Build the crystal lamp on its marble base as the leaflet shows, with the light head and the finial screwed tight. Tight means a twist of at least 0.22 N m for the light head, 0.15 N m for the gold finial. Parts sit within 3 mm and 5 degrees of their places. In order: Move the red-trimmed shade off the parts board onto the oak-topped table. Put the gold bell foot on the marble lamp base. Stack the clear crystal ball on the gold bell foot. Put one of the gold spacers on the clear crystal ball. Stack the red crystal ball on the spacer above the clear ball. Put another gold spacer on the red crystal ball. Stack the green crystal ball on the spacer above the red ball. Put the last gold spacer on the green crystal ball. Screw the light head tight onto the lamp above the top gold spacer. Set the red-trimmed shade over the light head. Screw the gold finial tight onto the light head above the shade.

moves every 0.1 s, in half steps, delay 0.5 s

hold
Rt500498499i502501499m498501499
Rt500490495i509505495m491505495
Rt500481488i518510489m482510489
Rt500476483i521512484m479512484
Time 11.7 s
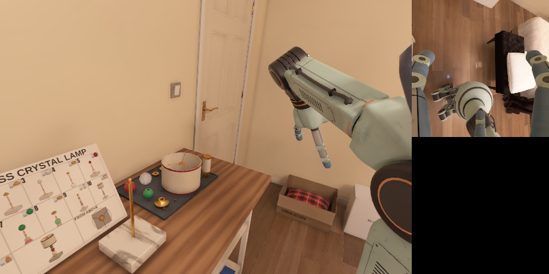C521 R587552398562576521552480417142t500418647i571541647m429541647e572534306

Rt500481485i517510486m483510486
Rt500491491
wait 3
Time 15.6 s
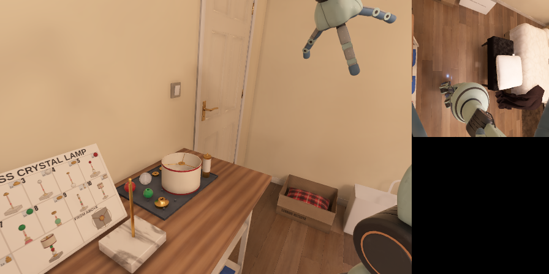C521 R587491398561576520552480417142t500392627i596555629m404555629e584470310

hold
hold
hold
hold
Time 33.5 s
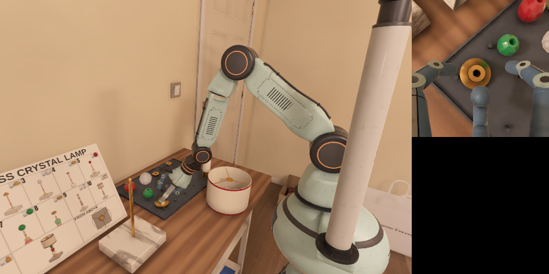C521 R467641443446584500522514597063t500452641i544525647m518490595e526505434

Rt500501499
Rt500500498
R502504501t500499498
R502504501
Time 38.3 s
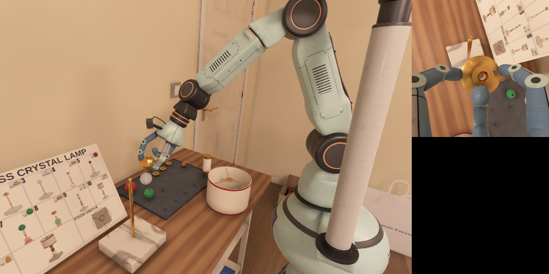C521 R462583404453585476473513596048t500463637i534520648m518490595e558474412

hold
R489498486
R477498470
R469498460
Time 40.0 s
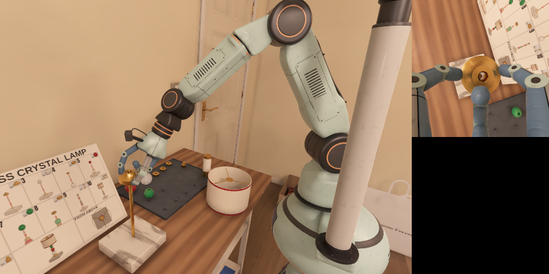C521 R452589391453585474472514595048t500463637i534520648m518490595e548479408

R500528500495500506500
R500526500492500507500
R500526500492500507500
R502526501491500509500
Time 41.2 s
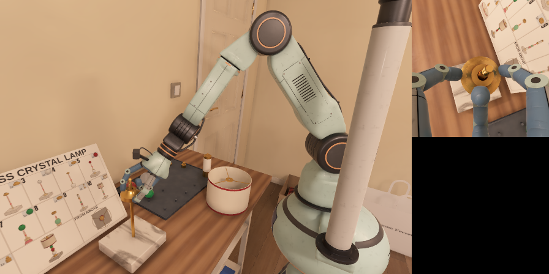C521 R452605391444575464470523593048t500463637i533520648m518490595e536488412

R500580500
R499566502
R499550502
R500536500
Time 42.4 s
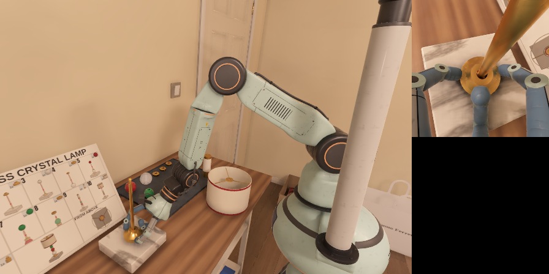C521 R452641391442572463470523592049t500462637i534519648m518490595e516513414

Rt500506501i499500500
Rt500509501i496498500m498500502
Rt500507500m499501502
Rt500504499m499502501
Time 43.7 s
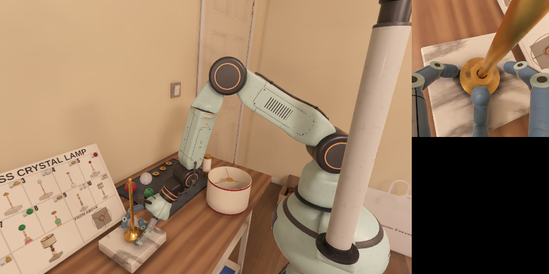C521 R452641391442572463470523592059t500456639i542524648m518490595e516513414

R544458564499508497500i500500499m500500499
R534460575498516495500
R513468585498522495500
R493480590500522496500
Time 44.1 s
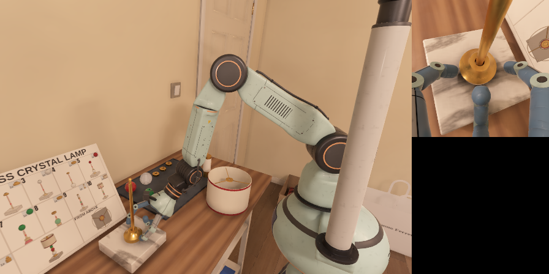C521 R459637399441572463470524592059t500456639i542524648m518489596e519509419

R478488592501522498500
R471490593503522499500
R465492592502522501500
R463492591502520501500
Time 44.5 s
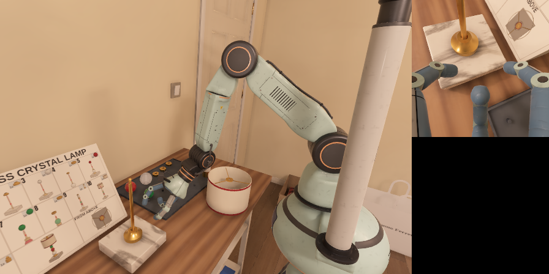C521 R464630413440573468481525595060t500455640i542524647m518490596e527501427

R463492591502520501500
R464492589504520502500
R463494591504520502500
R462496588503520504500
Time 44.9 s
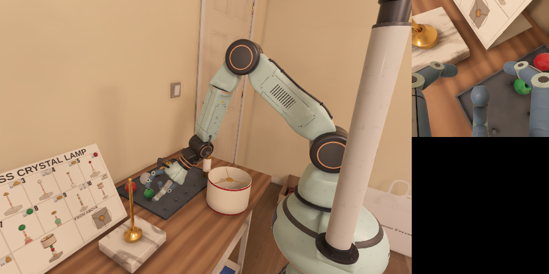C521 R457628436435574480498525597060t500455640i542524647m518490595e530501434

R464500589503518504500
R467504588503518504500
R469520583504516502500
R477534569502514501500
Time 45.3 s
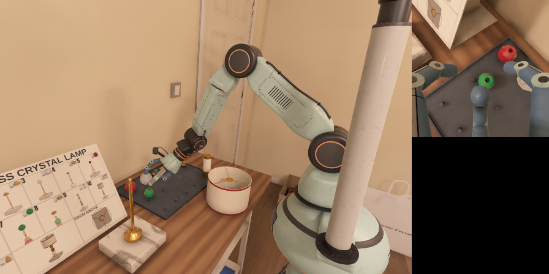C521 R449626456433573490512524596060t500455640i542524647m518490595e530504441

R486536542500508500500
R494530517501504498500
R497522505501502498500
R499516502498502499500
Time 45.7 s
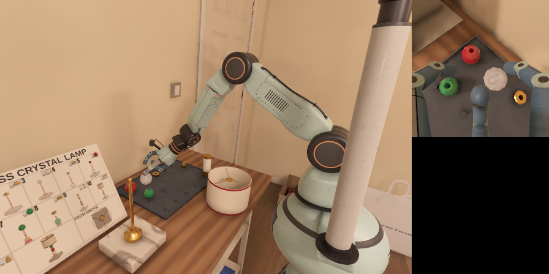C521 R443628473431572499522523595060t500455640i542524647m518490595e529511447

R500510500
R500504500
hold
hold
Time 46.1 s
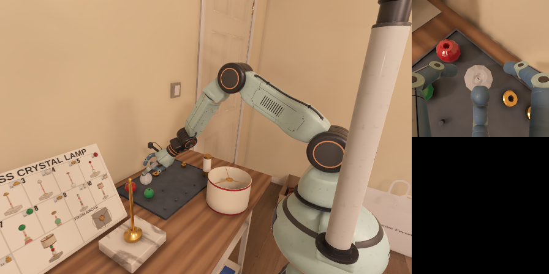C521 R440635479432573501526523594060t500455640i542524647m518490595e527518450

R503514499
R503528499
R502538501
R502540501
R503534499
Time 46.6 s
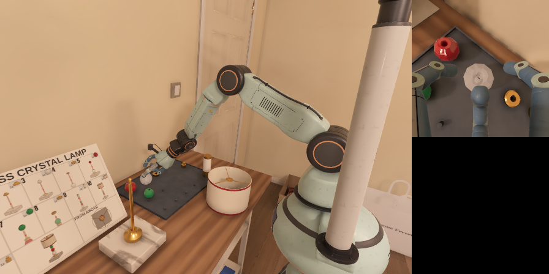C521 R441636479432573501527523594060t500455640i542524647m518490595e526519451

R501524498
R500510500
R500504500
hold
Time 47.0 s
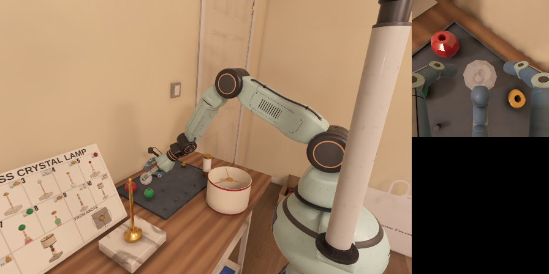C521 R441643479432573501526523594060t500455640i542524647m518490595e524525452

hold
Rt500508499i490494500
hold
Ri490494500
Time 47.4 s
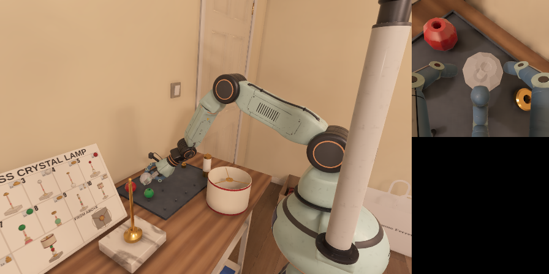C521 R441647479432573501527523594060t500455640i542524647m518490595e524527453

Rt500503498i489495499
Ri489494498
Rt500500498i489494498
Rt500500498
hold
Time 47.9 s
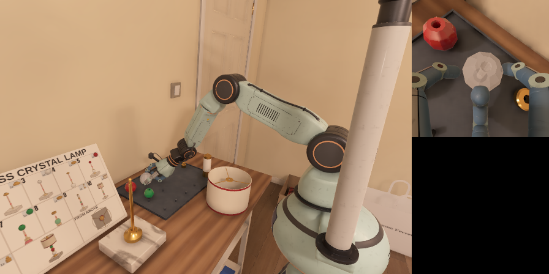C521 R441647479432573501527523594051t500461640i536520647m518490595e524527453

Rt500502498
hold
hold
R501484498
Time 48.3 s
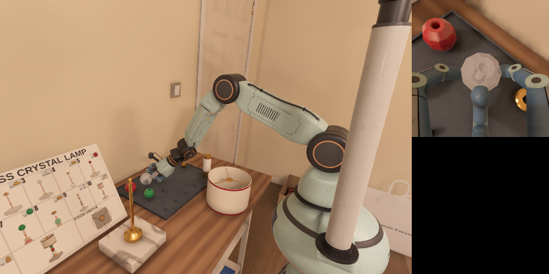C521 R441647479432573501527523594049t500462638i533520647m518490595e524527453

R502464496
R504442493502498501500
R504434488i497495499
R506440483500498500500i497498500
R505456480500496500500i498499500
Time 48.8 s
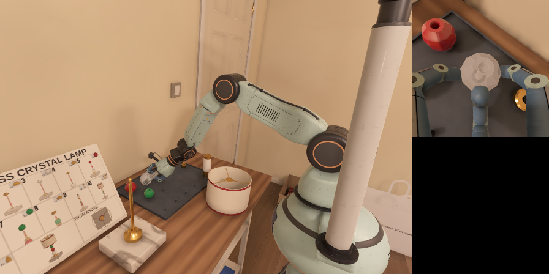C521 R441644479432573501527523594047t500461636i529520647m518490595e524526452

R504476487
hold
hold
hold
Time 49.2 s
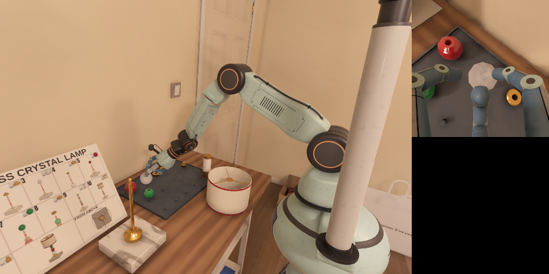C521 R442631476431573501525522594040t500463636i524514646m518490595e527515449

Rt500491505i511506502
hold
Ri510505501
Rt500496502i509505500
Ri509505499
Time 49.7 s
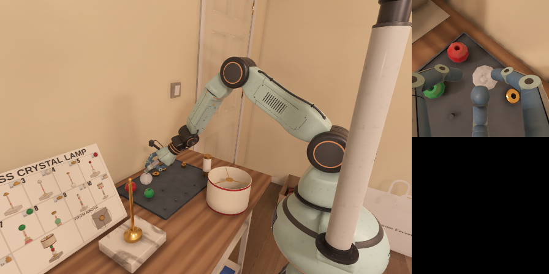C521 R443630475431573500524522594040t500463636i523514646m518490595e529513448

Ri508504499
hold
Rt500501500
Rt500501499
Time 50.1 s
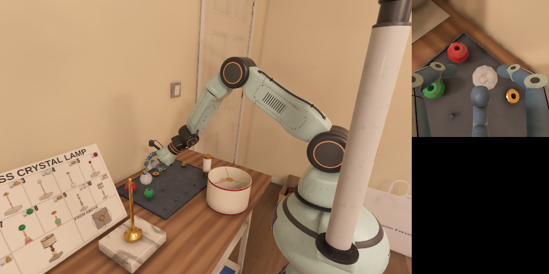C521 R443630475431573500524522594056t500454641i536521647m518490595e529513448

Rt500502499
hold
Rt500501499
R499502502
R491514513500502500500
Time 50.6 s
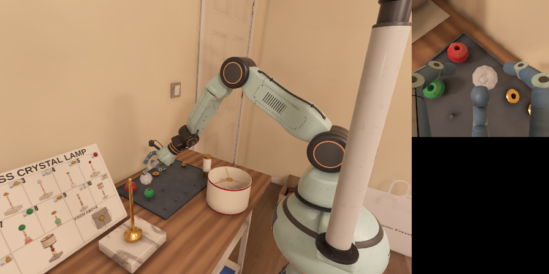C521 R443630475431573500524522594060t500455641i542524647m518490595e528513448

R484526523500504500500
R488530519
R496526509498502499500
R499514502
R500506500
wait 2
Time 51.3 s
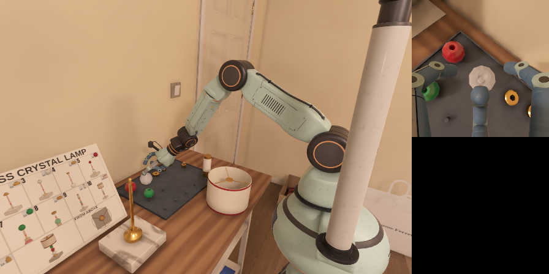C521 R440634478431573501526523594060t500455640i542524647m518490595e527518450

R504514502
R505528503
R504538502
R504542502
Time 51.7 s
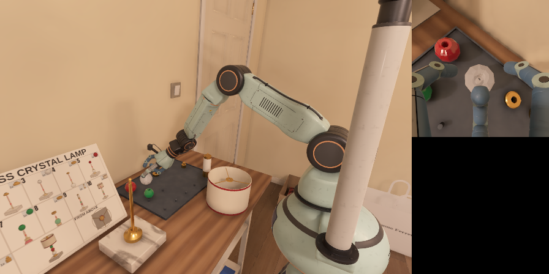C521 R440636479432573501526523594060t500455640i542524647m518490595e526519450

R502536501
R500526500
R500512500
hold
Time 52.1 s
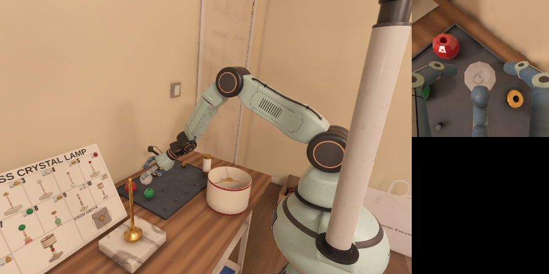C521 R441641479432573501526523594060t500455640i542524647m518490595e525523452

R500500500
hold
Rt500506499i490495500
Rt500508499
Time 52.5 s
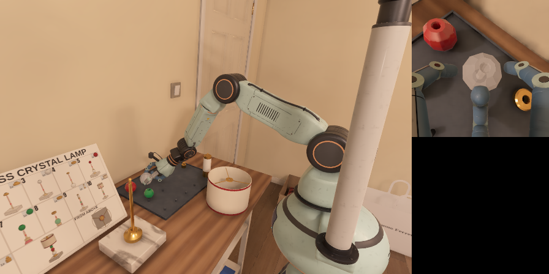C521 R441647479432573501526523594060t500455640i542524647m518490595e523528453

Ri490495500
Rt500505499i491494500
Rt500503499i491494500
Rt500501498i491493499
Rt500500498
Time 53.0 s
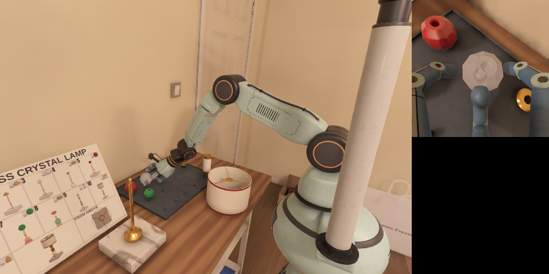C521 R441647479432573501526523594051t500461639i535521647m518490595e523528453

Rt500499498
Rt500501498
hold
Rm500500499
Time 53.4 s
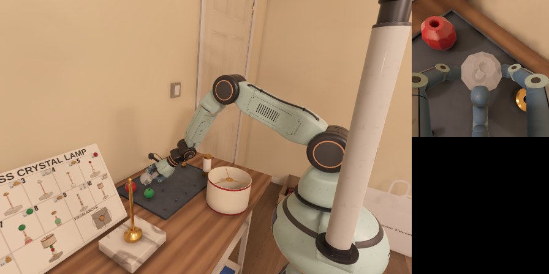C521 R441647479432573501526523594048t500462638i532519648m518490595e523528453

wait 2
R501484498
R502464496
R504442493i494494498
R504432488502498501500i497494498
R506436483502496501500t500503499i499494499
R508452479500496500500
R504474487
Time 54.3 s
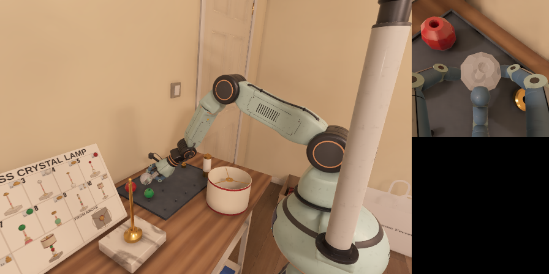C521 R441645479432573501526523594047t500461636i530519648m518490595e524525452

hold
hold
hold
R505482485497496501500
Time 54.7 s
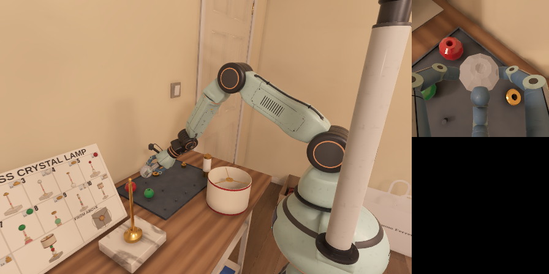C521 R442631476431573501524522594048t500461636i530519648m518490595e528514448

R512462468498494499500
R521446450498492499500
R528442436497490496500
R531440430497490496500
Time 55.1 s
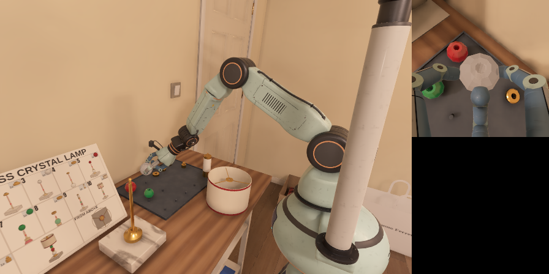C521 R442630475432573500524522594048t500461636i530519648m518490595e528513448

R532440427497488496500
R533442425497486496500
R533444425497486496500
R535444426496486498500
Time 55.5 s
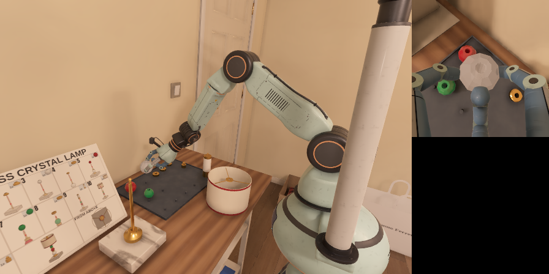C521 R446620465432574495519524595048t500461636i530519648m518490595e533503442

R535446426498486499500
R535446426498486499500
R533446425498484499500
R533444425500482500500
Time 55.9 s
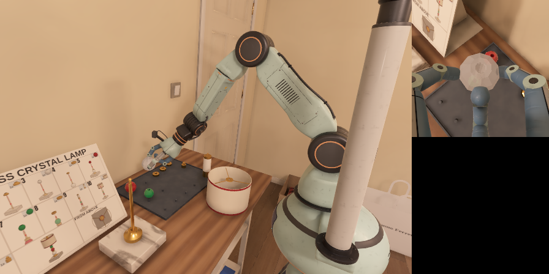C521 R453609451434575489512524596048t500461636i530519648m518490595e541490433

R530446423502482501500
R526446421501482503500
R520450420501482503500
R506460420500480504500
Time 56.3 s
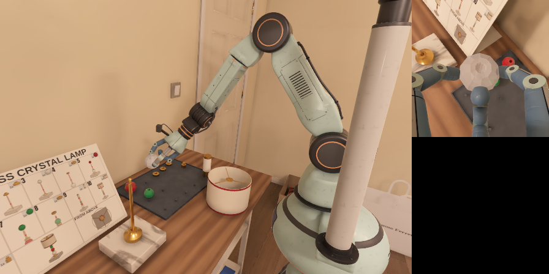C521 R460597435436575482502525597048t500461636i530519648m518490595e551480424

R493472425500480504500
R484486447499484502500
R483498467498490499500
R485502481498494499500
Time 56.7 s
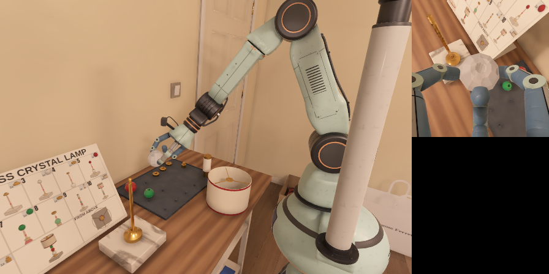C521 R467584415438574474488523597048t500461636i530519648m518490595e562472416

R488502487499496502500
hold
R499500497
R500498500
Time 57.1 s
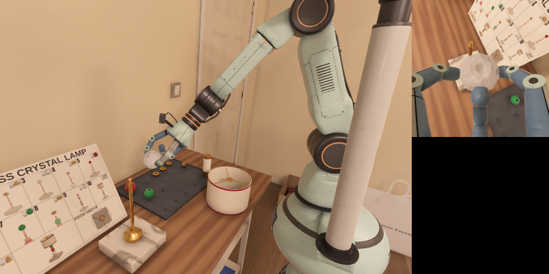C521 R465581403441574468476523595048t500461636i530519648m518490595e562472413

hold
hold
hold
R487496489498500499500
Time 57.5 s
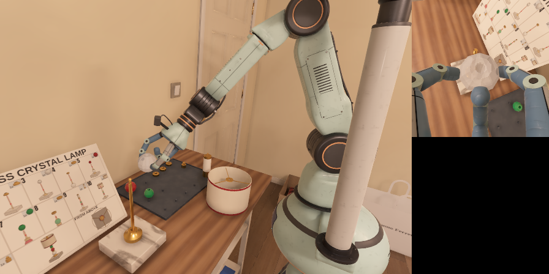C521 R463581401441573466475523594048t500461636i530519648m518490595e561473412

R473496478496500498500
R465496471495500497500
R464498469495500497500
R467504472495500497500
R473510478495500497500
R486512488
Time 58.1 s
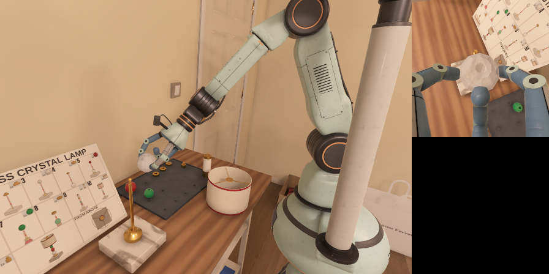C521 R460581398441573465475524594048t500461636i530519648m518490595e559473412

R496514496
R500514500
R502512501
R502508501
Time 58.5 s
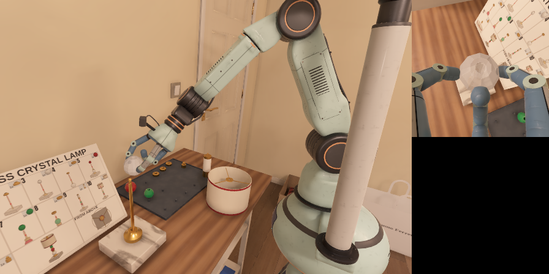C521 R454582393443573463475528593048t500461636i530519648m518490595e553476411

hold
hold
hold
R500518500
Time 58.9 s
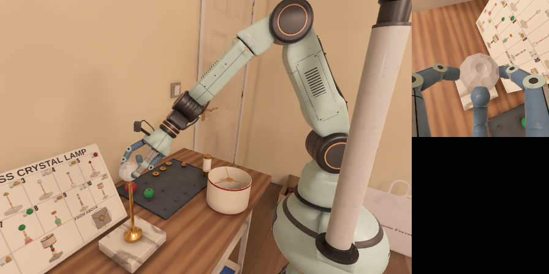C521 R453585392443573462475529593048t500461636i530519648m518490595e550478411

R500540500
R500558500
R500570500
R502574501
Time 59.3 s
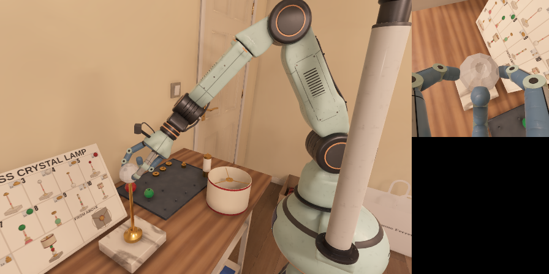C521 R453586392443573462475529593048t500461636i530519648m518490595e550478411

R502576501
R500574500
R499574502
R499574502
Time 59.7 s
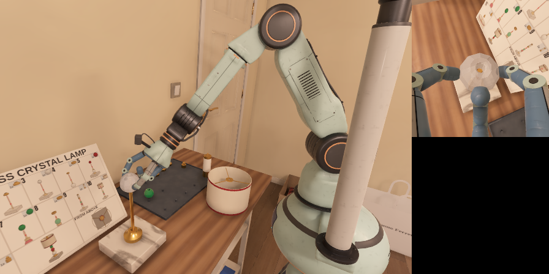C521 R453600392443573462475529593048t500461636i530519648m518490595e542483412

R500572500
R500560500
R500544500
R500530500
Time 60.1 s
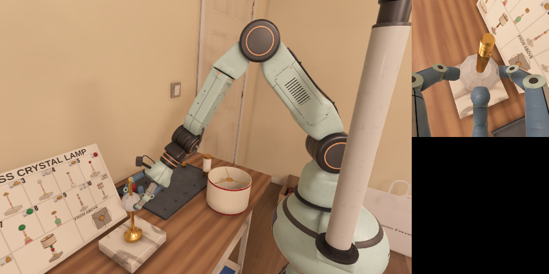C521 R453616392443573462475529593048t500461636i531518648m518490595e531492413

R500522500
hold
hold
hold
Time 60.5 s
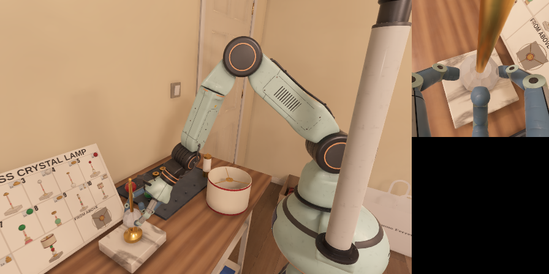C521 R453629392443573462475529593048t500460636i531518648m518490595e523502414

Rt500493504i507504500m500500501
R500500500t500487505i508504499
Rt500484505
Rt500493503i505502499
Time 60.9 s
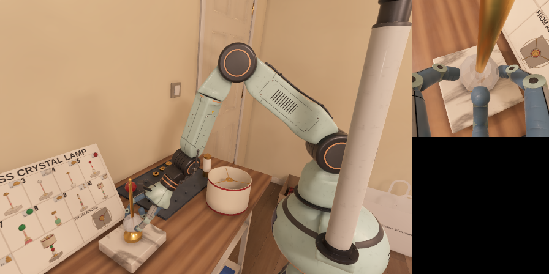C521 R453631392443573462475529593048t500460636i531518648m518490595e522504414

Rt500501501i501500499
Rt500505500
Rt500504499i499500500
Rt500503499
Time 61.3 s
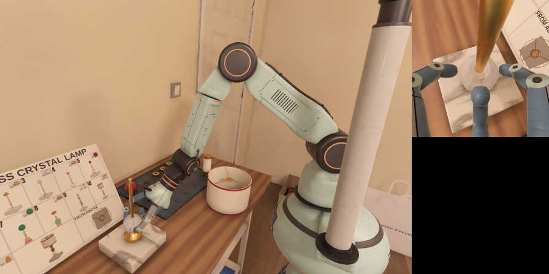C521 R453631392443573462475529593062t500447642i538522647m518490595e522504414

Rt500502499
Rt500502499
hold
hold
R517494515
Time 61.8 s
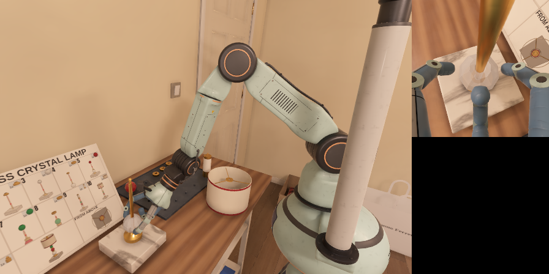C521 R453631392443573462475529593059t500452641i538522647m518490595e522504414

R533484532
R546470546
R551462555501502498500
R545462570502508496500
R534468584502516496500
R516482593503518495500
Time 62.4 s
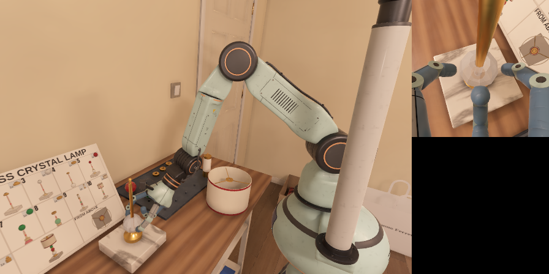C521 R456629395443573462475528593058t500453641i538522647m518490595e524502416

R500494598503518495500
R486504598504518496500
R480508602504516496500
R477508598505514498500
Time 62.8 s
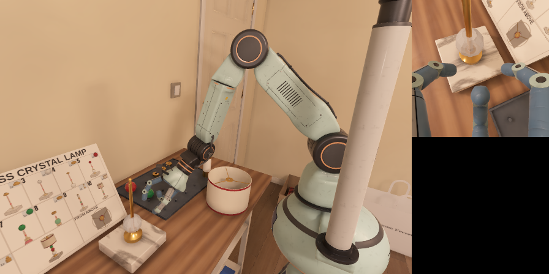C521 R465621410442574467482528594058t500453641i538522647m518490595e533493424

R475508599507514499500
R473508598508514497500
R473508598508514497500
R473508598509514500500
